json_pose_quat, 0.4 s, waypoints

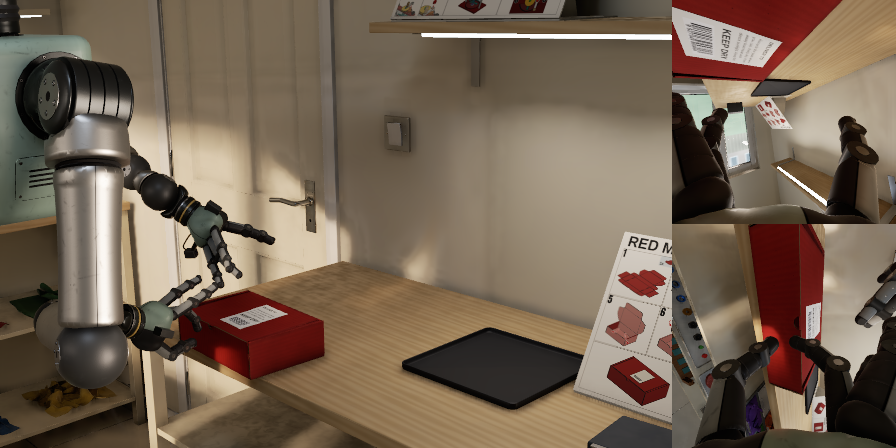R 359 9 72, 89 16 -44, 44 0 90, 11, tips 0 -15 145, 23 102 129, 0 14 147, -23 100 131. L 537 49 186, 48 -69 -55, 87 44 21, 126, tips 0 76 145, 23 -103 129, 0 -74 146, -23 -102 130. Base. Camera -490 -1429 685, 63 74 -24, 76 -65 -3
{"right": {"position": [0.359, 0.009, 0.072], "rotation": [0.323, 0.570, 0.627, 0.421], "gripper": 0.011, "thumb": [0.000, -0.015, 0.145], "index": [0.023, 0.102, 0.129], "middle": [0.000, 0.014, 0.147], "ring": [-0.023, 0.100, 0.131]}, "left": {"position": [0.537, 0.049, 0.186], "rotation": [0.447, 0.503, 0.721, -0.167], "gripper": 0.126, "thumb": [0.000, 0.076, 0.145], "index": [0.023, -0.103, 0.129], "middle": [0.000, -0.074, 0.146], "ring": [-0.023, -0.102, 0.130]}, "base": [0.000, 0.000, 0.000]}

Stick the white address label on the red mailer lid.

{"right": {"position": [0.365, 0.009, 0.069], "gripper": 0.012, "thumb": [0.000, -0.016, 0.145], "ring": [-0.023, 0.103, 0.129]}, "left": {"position": [0.532, 0.041, 0.206], "rotation": [0.574, 0.595, 0.543, -0.146], "thumb": [0.000, 0.075, 0.145], "ring": [-0.023, -0.103, 0.128]}}
